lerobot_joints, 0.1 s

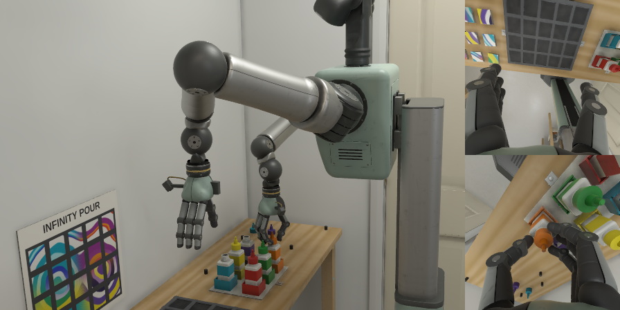R joints 72 46 -104 121 -72 -24 118, 361 -195 940, -1 1 -100, 71 70 0, 37, tips 0 -24 145, 23 16 144, 0 31 148, -23 16 144. L joints 127 55 -133 134 -68 7 -107, 392 274 1125, 0 0 -100, 0 -100 0, 126, tips 0 76 145, 23 -74 147, 0 -74 147, -23 -74 147. Torso joints 906. Base. Camera -159 1394 1575, 37 -91 -20, -93 -37 -4
{"right_j1.pos": 72.3, "right_j2.pos": 46.2, "right_j3.pos": -104.3, "right_j4.pos": 121.4, "right_j5.pos": -72.1, "right_j6.pos": -24.0, "right_j7.pos": 118.3, "right_grip.pos": 30, "right_thumb_x.pos": 0.0, "right_thumb_y.pos": -24.4, "right_thumb_z.pos": 144.9, "right_index_x.pos": 23.0, "right_index_y.pos": 16.5, "right_index_z.pos": 144.4, "right_middle_x.pos": 0.0, "right_middle_y.pos": 30.6, "right_middle_z.pos": 147.8, "right_ring_x.pos": -23.0, "right_ring_y.pos": 16.0, "right_ring_z.pos": 144.2, "left_j1.pos": 127.1, "left_j2.pos": 54.5, "left_j3.pos": -132.9, "left_j4.pos": 133.5, "left_j5.pos": -67.9, "left_j6.pos": 7.3, "left_j7.pos": -107.4, "left_grip.pos": 100, "left_thumb_x.pos": 0.0, "left_thumb_y.pos": 75.7, "left_thumb_z.pos": 144.9, "left_index_x.pos": 23.0, "left_index_y.pos": -74.1, "left_index_z.pos": 146.5, "left_middle_x.pos": 0.0, "left_middle_y.pos": -74.1, "left_middle_z.pos": 146.5, "left_ring_x.pos": -23.0, "left_ring_y.pos": -74.1, "left_ring_z.pos": 146.5, "t1.pos": 906.4, "forward.pos": 0.0, "left.pos": 0.0, "turn_left.pos": 0.0}

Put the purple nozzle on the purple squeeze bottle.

{"right_j1.pos": 72.7, "right_j2.pos": 46.3, "right_j3.pos": -104.0, "right_j4.pos": 122.0, "right_j5.pos": -72.7, "right_j6.pos": -23.6, "right_j7.pos": 119.0, "right_grip.pos": 45, "right_thumb_x.pos": 0.0, "right_thumb_y.pos": -37.4, "right_thumb_z.pos": 144.9, "right_index_x.pos": 23.0, "right_index_y.pos": 34.5, "right_index_z.pos": 146.4, "right_middle_x.pos": 0.0, "right_middle_y.pos": 39.6, "right_middle_z.pos": 146.8, "right_ring_x.pos": -23.0, "right_ring_y.pos": 34.0, "right_ring_z.pos": 146.2, "left_j1.pos": 127.1, "left_j2.pos": 54.6, "left_j3.pos": -132.9, "left_j4.pos": 133.6, "left_j5.pos": -68.0, "left_j6.pos": 7.3, "left_j7.pos": -107.4, "left_grip.pos": 100, "left_thumb_x.pos": 0.0, "left_thumb_y.pos": 75.8, "left_thumb_z.pos": 144.9, "left_index_x.pos": 23.0, "left_index_y.pos": -74.1, "left_index_z.pos": 146.5, "left_middle_x.pos": 0.0, "left_middle_y.pos": -74.1, "left_middle_z.pos": 146.5, "left_ring_x.pos": -23.0, "left_ring_y.pos": -74.1, "left_ring_z.pos": 146.5, "t1.pos": 906.4, "forward.pos": 0.2, "left.pos": 0.1, "turn_left.pos": 0.0}
